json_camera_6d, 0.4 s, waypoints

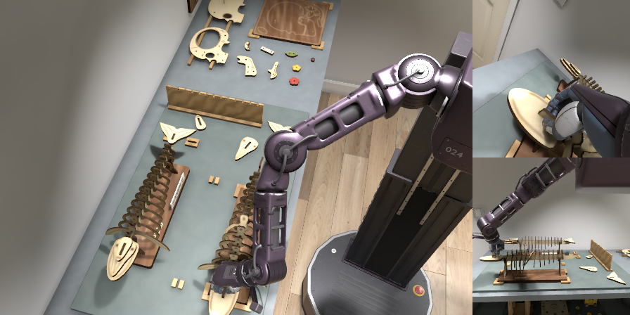R -27 336 1165, -1 58 82, -97 -22 14, 8, tips 14 32 102, 19 52 104, 5 52 103, -8 34 51, -18 33 46. Base. Camera 1289, 0 -58 -81
{"arm": {"position": [-0.027, 0.336, 1.165], "rotation": [-0.261, 0.788, -0.558, -0.965, -0.217, 0.145], "gripper": 0.008, "thumb": [0.014, 0.032, 0.102], "index": [0.019, 0.052, 0.104], "middle": [0.005, 0.052, 0.103], "ring": [-0.008, 0.034, 0.051], "little": [-0.018, 0.033, 0.046]}, "base": [0.000, 0.000, 0.000]}

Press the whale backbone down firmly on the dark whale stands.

{"arm": {"position": [-0.026, 0.324, 1.152], "rotation": [-0.261, 0.788, -0.558, -0.965, -0.217, 0.145], "gripper": 0.022, "thumb": [0.013, 0.022, 0.104], "index": [0.020, 0.057, 0.105], "middle": [0.005, 0.057, 0.105], "ring": [-0.008, 0.035, 0.052], "little": [-0.018, 0.033, 0.047]}, "base": [0.000, 0.000, 0.000]}
